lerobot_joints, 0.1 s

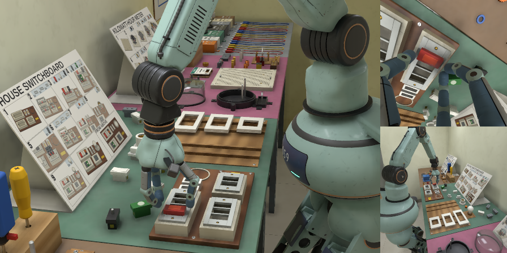R joints -24 33 107 -10 33 55, 432 186 72, 2 -4 -100, 92 -39 4, 36, tips 0 -59 146, 8 5 147, -8 5 147. Torso joints 285. Base. Camera 548 1079 611, -18 -90 -39, -98 21 -3
{"j1.pos": -23.7, "j2.pos": 33.2, "j3.pos": 106.9, "j4.pos": -10.3, "j5.pos": 33.4, "j6.pos": 55.1, "grip.pos": 26, "thumb_x.pos": 0.0, "thumb_y.pos": -59.1, "thumb_z.pos": 146.1, "index_x.pos": 8.5, "index_y.pos": 4.8, "index_z.pos": 146.9, "middle_x.pos": -8.4, "middle_y.pos": 4.9, "middle_z.pos": 146.8, "t1.pos": 284.6, "forward.pos": 0.0, "left.pos": 0.0, "turn_left.pos": 0.0}

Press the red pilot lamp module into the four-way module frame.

{"j1.pos": -24.0, "j2.pos": 32.1, "j3.pos": 107.9, "j4.pos": -9.5, "j5.pos": 33.1, "j6.pos": 54.9, "grip.pos": 26, "thumb_x.pos": 0.0, "thumb_y.pos": -59.9, "thumb_z.pos": 146.0, "index_x.pos": 8.2, "index_y.pos": 4.8, "index_z.pos": 146.9, "middle_x.pos": -8.7, "middle_y.pos": 5.2, "middle_z.pos": 147.0, "t1.pos": 284.6, "forward.pos": 0.0, "left.pos": -0.1, "turn_left.pos": 0.0}
